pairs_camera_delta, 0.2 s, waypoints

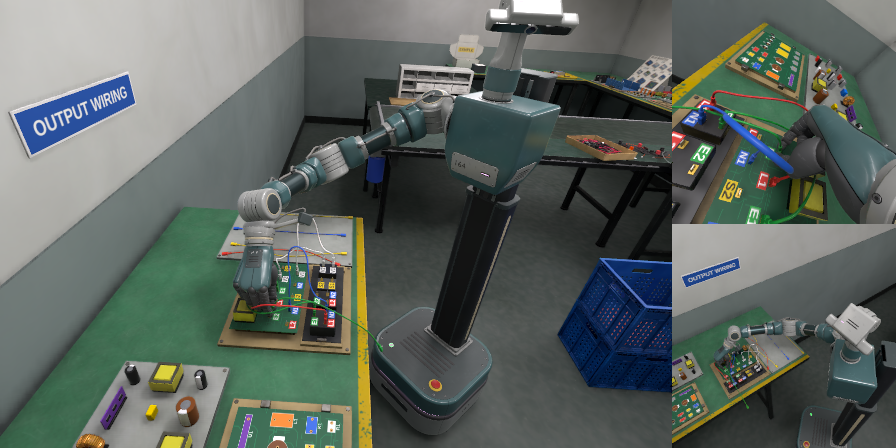R -140 181 765, 12 88 46, -15 48 -87, 0, tips 16 36 124, 16 56 125, 6 45 63, -10 43 56, -22 42 51. Base. Camera 1425, 5 -84 -54

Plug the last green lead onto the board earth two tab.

position x=-2 y=+1 z=+1 rotation rx=+0.1 ry=+0.1 rz=+0.1 thumb thumb_x=+0 thumb_y=+14 thumb_z=-5 index index_x=+2 index_y=-13 index_z=-5 middle middle_x=+0 middle_y=+0 middle_z=+0 ring ring_x=+0 ring_y=-1 ring_z=+0 little little_x=+0 little_y=+0 little_z=+0 | base forward=+0 left=+0 turn_left=+0.0
